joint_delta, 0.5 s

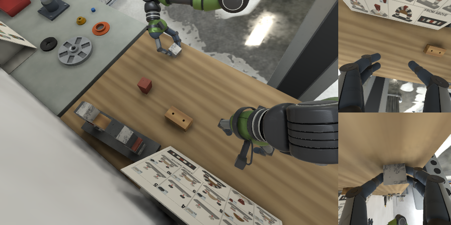R joints 71 13 73 51 -105 126, 291 -507 23, -4 65 -76, -100 -6 0, 38, tips 0 -27 144, 12 28 146, -12 28 146. L joints -21 25 100 36 -102 140, 530 -32 231, -12 -1 -99, 20 -98 -1, 60, tips 0 39 145, 12 -38 146, -12 -38 147. Torso joints 725. Base. Camera 722 -28 739, -23 -36 -91, -66 74 -13

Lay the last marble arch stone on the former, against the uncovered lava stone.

R423462686455520584485t500520493i500482495m500483495 L501500500501500499499t500500500i500500500m500500500 B500500500
